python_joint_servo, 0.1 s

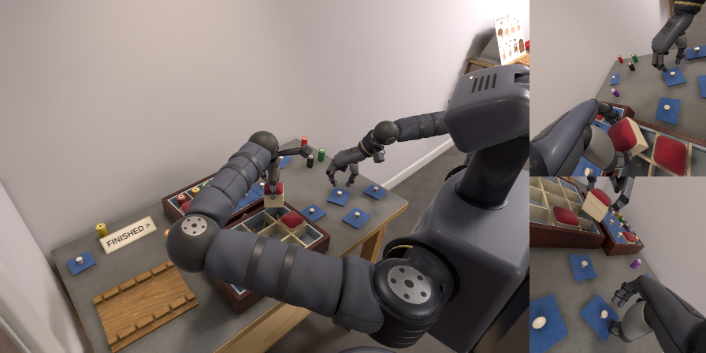R joints 89 79 -98 130 -113 49 -151, 442 -252 67, 0 0 -100, 87 50 0, 28, tips 15 25 125, 24 68 125, 7 68 125, -10 40 66, -22 40 60. L joints 97 31 -91 103 84 -58 27, 521 4 151, -7 0 -100, -66 75 5, 51, tips 15 -12 125, 24 -78 125, 6 -78 125, -10 -42 56, -22 -42 51. Torso joints 647. Base. Camera 11 584 776, 55 -58 -60, -73 -69 0
right.servo_j([1.550, 1.378, -1.715, 2.269, -1.976, 0.862, -2.641])
right.gripper.move(0.028)
right.move_thumb(0.015, 0.025, 0.125)
right.move_index(0.024, 0.068, 0.125)
right.move_middle(0.007, 0.068, 0.125)
right.move_ring(-0.010, 0.040, 0.066)
right.move_little(-0.022, 0.040, 0.060)
left.servo_j([1.691, 0.547, -1.593, 1.793, 1.474, -1.021, 0.467])
left.gripper.move(0.051)
left.move_thumb(0.015, -0.012, 0.125)
left.move_index(0.024, -0.078, 0.125)
left.move_middle(0.006, -0.078, 0.125)
left.move_ring(-0.010, -0.042, 0.056)
left.move_little(-0.022, -0.042, 0.051)
torso.move(0.647)
base.move(0.000, 0.000, 0.000)

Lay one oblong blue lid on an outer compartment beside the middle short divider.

right.servo_j([1.548, 1.368, -1.725, 2.265, -1.984, 0.854, -2.640])
right.move_thumb(0.015, 0.026, 0.125)
right.move_index(0.024, 0.068, 0.126)
right.move_middle(0.007, 0.068, 0.126)
right.move_ring(-0.009, 0.040, 0.066)
left.servo_j([1.707, 0.682, -1.601, 1.903, 1.433, -1.072, 0.610])
left.gripper.move(0.036)
left.move_thumb(0.016, -0.024, 0.123)
left.move_index(0.023, -0.071, 0.124)
left.move_middle(0.006, -0.072, 0.124)
left.move_ring(-0.011, -0.043, 0.056)
left.move_little(-0.021, -0.041, 0.052)
